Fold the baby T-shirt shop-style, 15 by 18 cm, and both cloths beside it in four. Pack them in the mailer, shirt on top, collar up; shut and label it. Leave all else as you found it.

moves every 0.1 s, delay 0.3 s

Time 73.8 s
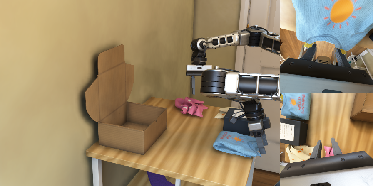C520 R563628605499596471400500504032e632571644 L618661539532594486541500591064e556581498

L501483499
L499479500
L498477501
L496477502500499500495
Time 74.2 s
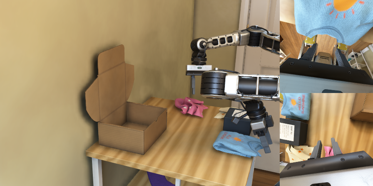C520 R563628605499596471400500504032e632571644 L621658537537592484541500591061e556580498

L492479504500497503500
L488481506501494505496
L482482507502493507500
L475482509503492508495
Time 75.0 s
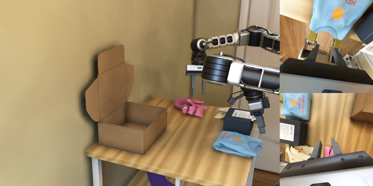C520 R563628605499596471400500504032e632571644 L612639541529595490531500595047e556566491

L488496504501498502500
L496499501500499501497
L500500500500500501497
hold
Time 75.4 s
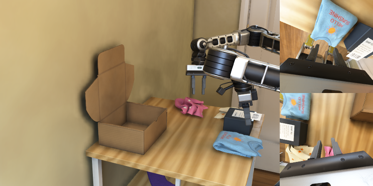C520 R563628605499596471400500504032e632570644 L600634545521598495522500598047e556561487

hold
hold
B500500496
B500500484
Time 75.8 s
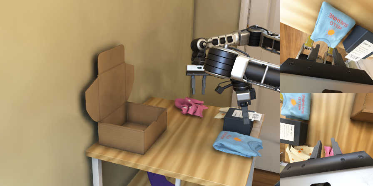C520 R563628605499596471400500504032e632571644 L599633546520598496521500598044e556560487

B500500467
R500500502 B500500451
R501500502 L500500501 B500500440
B500500435
B500500436
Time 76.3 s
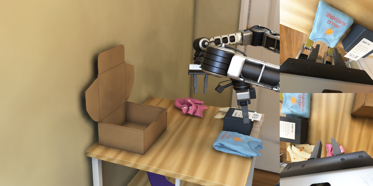C520 R567628609497596471400500509032e637570645 L600633549520598495526500596044e554560492

B500500442
B500500452
B500500466
R499500499 B500500483
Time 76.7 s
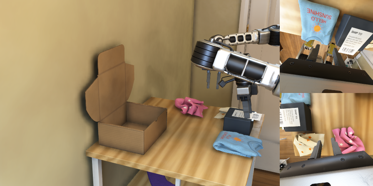C520 R585628626492596472404500528032e661571647 L606633560518598491544500590044e550560513

hold
hold
R499500500
hold
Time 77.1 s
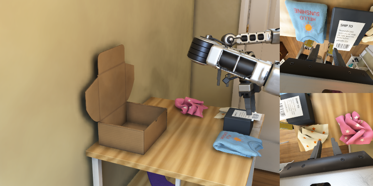C520 R597628634489596473408500538032e675571646 L610633566517598489554500584044e550560525

hold
R499501503 L494499507500497500500
R497503506 L488499515500493500497
R495505508 L482499522500490501500
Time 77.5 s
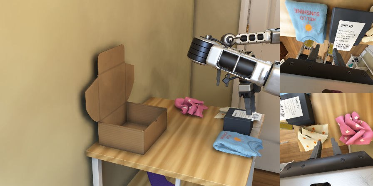C520 R596628633489596473407500538032e674571646 L610633565517598489554500584044e550560525

R494506510501501500500 L478498528500487501500
R494507511 L476498531501485501500
R493508511 L477499531501485501497
R493509510 L478500530500486501500e504501508
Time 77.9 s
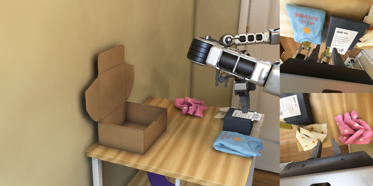C520 R595629636489596473407500538032e673571646 L605633571518598491546500589041e549561524

R493509510501501500500 L478500529500486501500e505499509
R493510509 L479499529501485502500
R492511508501501499497 L480500529501485502495
R492512508501501499497 L481502529501487501500
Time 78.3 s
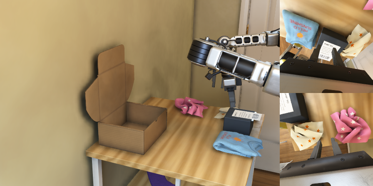C520 R592633640489596473408500539032e669573646 L595632585519598495525501597038e550562527

R492512507 L482505528500488501500
R492513506 L482510527500487501500
R492513507 L482515527500487502497
R491514506501501500500 L483519527501488502500
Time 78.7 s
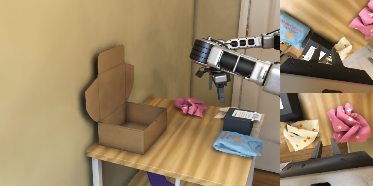C520 R588638644489596475408500540029e664576644 L586633598517598499503500600033e553564532

R492516506 L485523527501489501500e514514519
R492517505 L485527526500488501500e517518521
R492517505500501500497 L486528525500488502497
R493514504 L489524520501491502500
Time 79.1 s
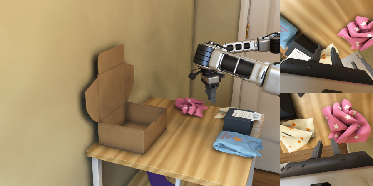C520 R585644647489596476409500541029e660579642 L578639610516599502484501599030e557570539

R495510502501500500500 L493517514501494501500
R497505501 L496509508501496501500
hold
L500500500500500500500
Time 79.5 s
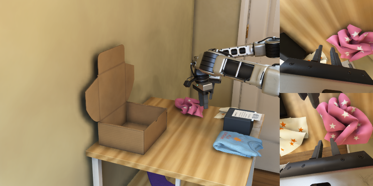C520 R581651649489596476409500541026e655584640 L572650620514599504468501595027e565578548

hold
hold
R499503500 L500503501
R498507500501500500500 L499507502
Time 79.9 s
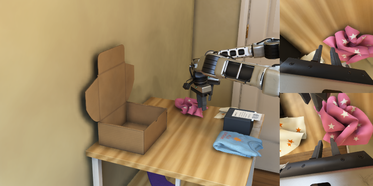C520 R581652649489597477409500541026e653584639 L571652622513599505465500594027e567580549

R498512500502500499500 L499511503
R497514500502500499500 L498513503
R496515499502500499500 L498515503
R496515499502500499500 L498514503
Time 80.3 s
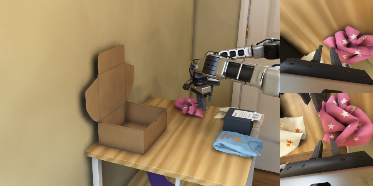C520 R580654649489597477409500541026e653585639 L571654622513599505465500594027e567582550

R497512499 L499511503
R498508499501500500500 L499508502
hold
L500502500
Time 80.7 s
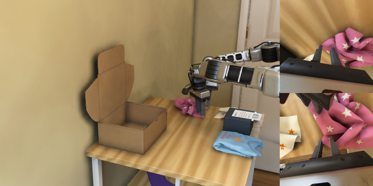C520 R579660649491598480409500541026e650588637 L570660624513599505465500594027e570587552

hold
hold
R500502500500500500495 L500502500500500500494
R501502500500500500490 L500502499500500500490
R501502500500500500490
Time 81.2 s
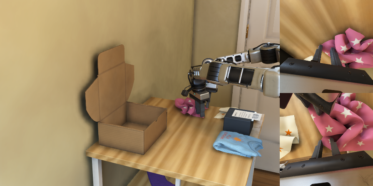C520 R578662649491598481409500541026e649589636 L570662624513599505465500594027e572588553

R502502500500500500496 L500502498499500500495
L501502498
R502502500500500499497 L501502498500500500496
L501502497
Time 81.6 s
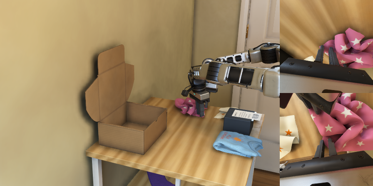C520 R578662648491598481409499541012e649589636 L570662624513599505465499594012e571588552

R502502499500500500495 L500502497499500499495
L500502498
R502502499
L500502498500500500500
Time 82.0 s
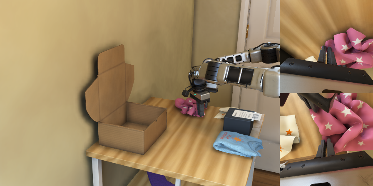C520 R579662648491598481409500541002e650589637 L570662623513599505465499594000e570587552

hold
L500502499
hold
hold
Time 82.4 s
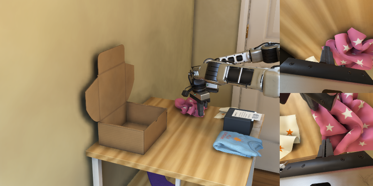C520 R579662648491598482409499541002e651589637 L570662623513599505465500594000e570587551

L501500499499500501500
L501497498499500502510
L501493498499500503500
L499491499499500504521
L500490499498500504500
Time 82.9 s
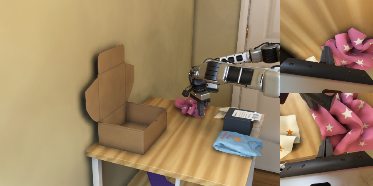C520 R579662648491598481409499541002e651589637 L571661623512599505465500594000e569587551

L501490500498500504509
L500491501499500503500
L501493501499500502500
L501495501
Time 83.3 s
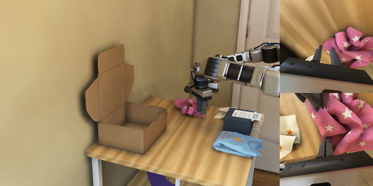C520 R579662648491598481409499541002e651589637 L571657622506600502465500594036e569584551

hold
L500497502501501501500
hold
hold
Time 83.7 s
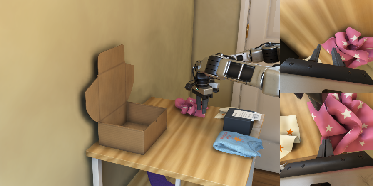C520 R579661648489597480409498541002e652589638 L570656622504600501464501593036e570582552

hold
hold
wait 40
R501502500501500498500 L501498502
R501501500498500499500 L501499502
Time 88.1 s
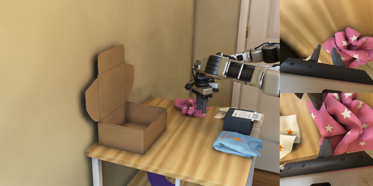C520 R579661648489597480409498541000e651589638 L570656622504600501464501593036e570582552

R501500500495500501500 L501500503
R500498500491500503500 L500503503
R500497501488500505500 L499506502
R499497500488500505500 L499508502500500501500
R499498499490500504500 L500508503
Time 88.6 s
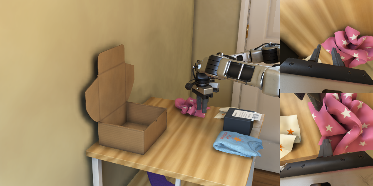C520 R580661648488596476409499541000e652590638 L571656622504600501465500594036e570582552

L500509503499500502500
L499510503
R500499500 L500509502500500502500
L499506502
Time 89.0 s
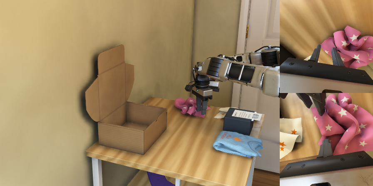C520 R579660648482590460409500541000e651594636 L570659624503600501465500594036e572585554

L500504501
L501503500499500500500
hold
hold
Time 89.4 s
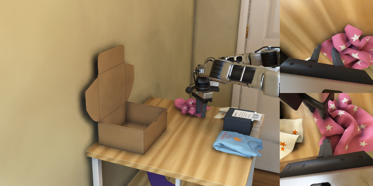C520 R579660648481589459409500541000e651594636 L570662625500600501464499593036e575587555

hold
L500503500500501499496
hold
L501503499
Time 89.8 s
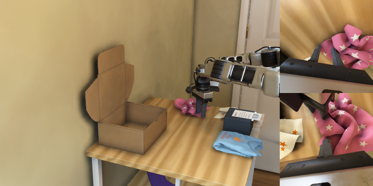C520 R579660648481589459409500541000e651594636 L570662625499600500464499593036e576587556

hold
hold
L501503499499500500496
hold
hold
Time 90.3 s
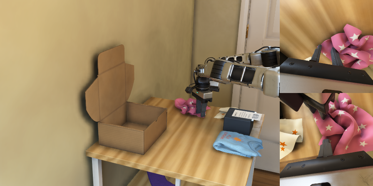C520 R579660648481589459409500541000e651594636 L570662625500600501465499594032e576587555

L501503498499500499497
hold
L501503498499500499496
hold
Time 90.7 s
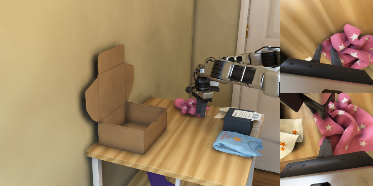C520 R579660648481589459409500541000e651594636 L570662625499600501465499594025e576587556

L501503498499500499496
hold
L500503499499500499496
hold
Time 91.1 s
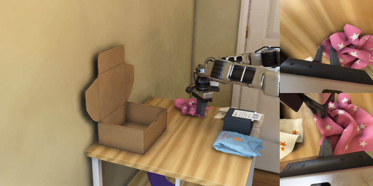C520 R579660648481589459409500541000e651594636 L570662625499600501465499594018e576587556

hold
hold
L501503498499499500497
hold
hold
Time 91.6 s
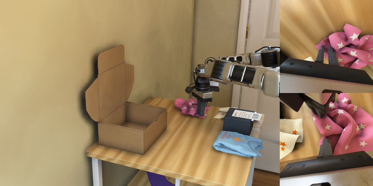C520 R579660648481589459409500541000e651594636 L570662625500600501465499594014e576588556

hold
L500503499500500499497
Le501498502
hold
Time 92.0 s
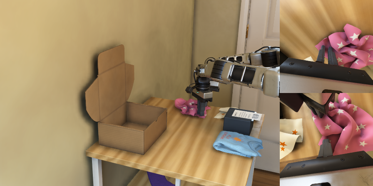C520 R579660648481589459409500541000e651594636 L570662625499600500465499593011e576588556

L501503498499500500500
hold
L500503499499500500495
hold
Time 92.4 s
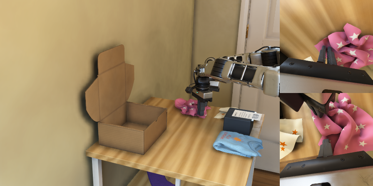C520 R579660648481589459409500541000e651594636 L570662625500600501465499594007e576586556

hold
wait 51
R500498500500500500506 L501500498500502499506
R500495500500500500511 L501497497500503499511
R501492501502500499500 L501492497500505500500
